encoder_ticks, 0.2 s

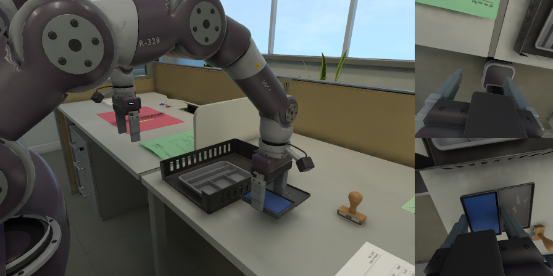R joints 1 43 26 63 3 47 -96, 560 -192 820, 2 4 -100, 100 5 2, 75. L joints 12 16 19 108 0 36 -12, 407 262 896, 0 0 -100, 0 -100 0, 94. Torso joints 636. Camera 101 -525 1178, 59 73 -35, 78 -63 0
2063,2536,2347,2762,2080,2581,955,75,2185,2235,2269,3280,2052,2456,1907,94,636

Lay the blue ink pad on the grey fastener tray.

2062,2508,2332,2769,2079,2619,958,65,2185,2235,2269,3280,2052,2456,1907,94,636
